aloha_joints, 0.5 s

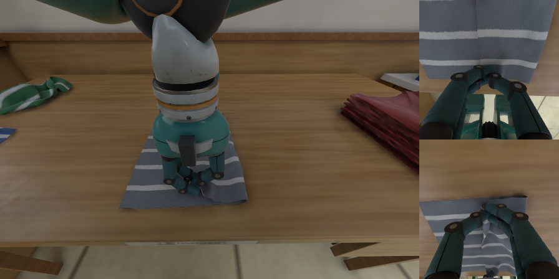R joints 87 11 -80 43 -93 77 -42, 548 22 830, 0 1 -100, 3 -100 -1, 0, tips 0 -9 145, 12 2 146, -12 4 147. L joints 85 34 -90 113 -104 74 9, 322 21 830, -1 0 -100, 0 -100 0, 0, tips 0 -4 142, 12 3 142, -12 -4 144. Torso joints 486. Base. Head 0 42. Camera 192 0 1050, 74 0 -67, 0 -100 0
[1.488, 0.593, -1.573, 1.972, -1.807, 1.294, 0.150, 0.00, 0.000, -0.004, 0.142, 0.012, 0.003, 0.142, -0.012, -0.004, 0.144, 1.526, 0.197, -1.403, 0.758, -1.620, 1.342, -0.741, 0.00, 0.000, -0.009, 0.145, 0.012, 0.002, 0.146, -0.012, 0.004, 0.147, 0.486, 0.000, 0.000, 0.000, -0.001, 0.733]

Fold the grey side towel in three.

[1.488, 0.593, -1.573, 1.972, -1.807, 1.294, 0.150, 0.00, 0.000, -0.022, 0.129, 0.012, 0.014, 0.136, -0.012, 0.012, 0.136, 1.554, 0.287, -1.389, 0.868, -1.600, 1.394, -0.716, 0.00, 0.000, 0.018, 0.129, 0.012, -0.017, 0.135, -0.012, -0.017, 0.134, 0.486, 0.000, 0.000, 0.000, -0.001, 0.733]
